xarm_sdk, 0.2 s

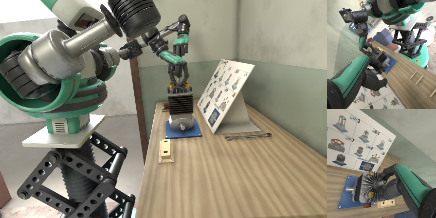R 417 96 210, -1 1 -100, 91 -42 -1, 13, tips 14 33 123, 24 62 125, 6 59 124, -10 42 56, -22 42 51. L 442 344 283, 0 0 -100, 34 94 0, 20, tips 15 -30 124, 24 -65 126, 7 -64 125, -10 -40 66, -21 -39 59. Base. Camera 374 -680 347, -4 95 -30, 100 1 -9
right.set_servo_cartesian([417.0, 95.6, 209.9, -179.2, 0.0, 65.4])
right.set_gripper_position(112)
right.move_thumb(13.7, 33.0, 123.3)
right.move_index(24.1, 62.5, 124.9)
right.move_middle(6.2, 59.0, 123.8)
right.move_ring(-9.7, 41.9, 56.3)
right.move_little(-21.9, 42.0, 51.0)
left.set_servo_cartesian([441.8, 344.0, 282.7, -179.8, 0.1, 160.4])
left.set_gripper_position(177)
left.move_thumb(15.3, -29.6, 124.4)
left.move_index(23.6, -64.7, 125.8)
left.move_middle(6.6, -64.3, 125.4)
left.move_ring(-9.6, -40.0, 66.0)
left.move_little(-21.4, -39.2, 59.4)
base.move(0.0, 0.0, 0.0)

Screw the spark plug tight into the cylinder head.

right.set_servo_cartesian([418.6, 99.6, 212.6, -179.7, -0.2, 35.9])
right.set_gripper_position(0)
right.move_thumb(20.7, 47.0, 119.3)
right.move_index(22.5, 53.3, 122.0)
right.move_middle(6.1, 54.5, 122.2)
right.move_ring(-10.7, 42.9, 55.3)
right.move_little(-21.5, 41.9, 51.3)
left.set_servo_cartesian([442.0, 344.8, 282.1, -179.7, 0.1, 160.4])
left.move_thumb(15.1, -29.5, 124.9)
left.move_index(24.2, -64.9, 125.7)
left.move_middle(6.6, -64.4, 125.3)
left.move_ring(-9.6, -40.0, 66.1)
left.move_little(-21.0, -39.3, 58.6)
base.move(0.1, 0.0, 0.0)
